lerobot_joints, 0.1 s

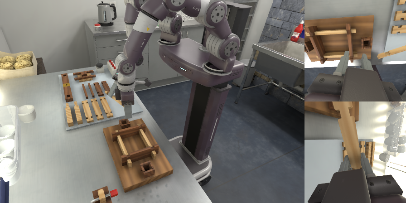R joints -14 30 48 107 1 -48 -87, 454 -90 113, 66 16 -73, 72 12 68, 31. L joints -10 36 22 92 0 29 -10, 464 114 154, -1 0 -100, -34 -94 0, 36. Torso joints 793. Base. Camera 714 712 673, -43 -69 -58, -86 50 4
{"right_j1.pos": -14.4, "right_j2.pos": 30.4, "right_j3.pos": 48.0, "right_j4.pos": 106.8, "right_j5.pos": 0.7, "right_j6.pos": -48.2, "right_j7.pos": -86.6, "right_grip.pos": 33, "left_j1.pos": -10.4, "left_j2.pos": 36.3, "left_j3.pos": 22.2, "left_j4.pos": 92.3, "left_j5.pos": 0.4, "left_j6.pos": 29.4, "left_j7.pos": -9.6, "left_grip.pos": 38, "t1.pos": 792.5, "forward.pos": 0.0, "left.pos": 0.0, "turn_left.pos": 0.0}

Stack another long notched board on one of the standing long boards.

{"right_j1.pos": -17.3, "right_j2.pos": 32.1, "right_j3.pos": 53.8, "right_j4.pos": 104.0, "right_j5.pos": -0.4, "right_j6.pos": -66.2, "right_j7.pos": -87.5, "right_grip.pos": 0, "left_j1.pos": -12.9, "left_j2.pos": 33.7, "left_j3.pos": 21.0, "left_j4.pos": 93.0, "left_j5.pos": 0.3, "left_j6.pos": 32.5, "left_j7.pos": -19.0, "left_grip.pos": 38, "t1.pos": 792.5, "forward.pos": -0.1, "left.pos": -0.2, "turn_left.pos": 0.0}
